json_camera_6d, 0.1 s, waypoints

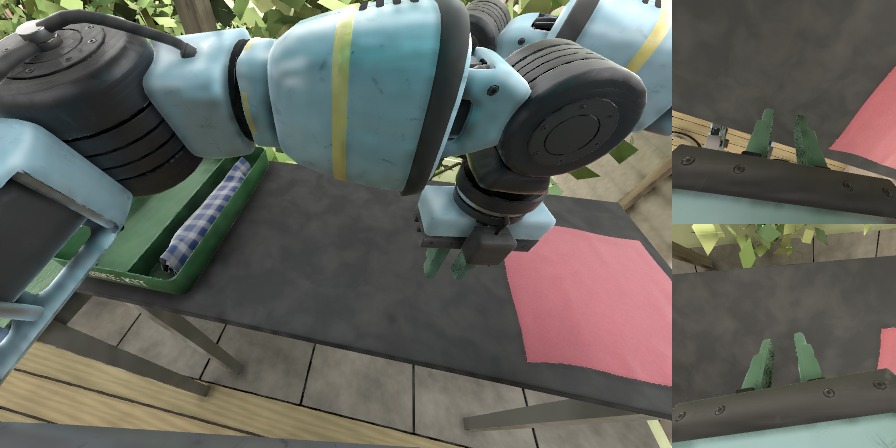R 156 -96 461, 1 54 84, 100 3 -3, 26. L 144 59 327, 0 66 75, 100 4 -3, 26. Base. Head 3 49. Camera 1219, 0 -66 -75
{"right": {"position": [0.156, -0.096, 0.461], "rotation": [0.039, -0.838, 0.544, 0.999, 0.029, -0.027], "gripper": 0.026}, "left": {"position": [0.144, 0.059, 0.327], "rotation": [0.051, -0.748, 0.662, 0.999, 0.039, -0.032], "gripper": 0.026}, "base": [0.000, 0.000, 0.000], "head": [0.049, 0.850]}

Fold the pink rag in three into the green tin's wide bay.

{"right": {"position": [0.156, -0.096, 0.461], "rotation": [0.039, -0.838, 0.544, 0.999, 0.028, -0.028], "gripper": 0.026}, "left": {"position": [0.144, 0.058, 0.327], "rotation": [0.051, -0.748, 0.662, 0.999, 0.038, -0.033], "gripper": 0.026}, "base": [-0.004, -0.016, -0.019], "head": [0.048, 0.849]}
